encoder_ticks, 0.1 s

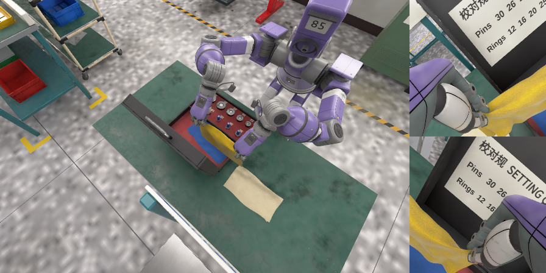R joints 139 35 -76 82 75 -83 38, 654 -139 196, 0 1 -100, 99 14 0, 0, tips 15 40 125, 22 52 126, 3 50 125, -12 47 121. L joints 127 20 -57 76 57 -95 36, 659 62 196, -1 0 -100, -99 17 1, 0, tips 15 -39 125, 23 -51 126, 5 -50 125, -12 -47 122. Torso joints 267. Base. Camera 971 152 919, -34 -30 -89, -65 76 -1
3626,2452,1178,2977,2896,1108,2478,0,15,40,125,22,52,126,3,50,125,-12,47,121,3499,2272,1403,2915,2700,968,2463,0,15,-39,125,23,-51,126,5,-50,125,-12,-47,122,267,0,0,2048

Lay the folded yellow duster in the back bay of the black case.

3623,2486,1178,2962,2908,1121,2431,0,17,59,117,20,40,122,4,46,123,-12,48,121,3508,2217,1393,2870,2680,978,2476,0,17,-59,117,20,-39,121,4,-46,123,-12,-47,122,266,0,0,2048
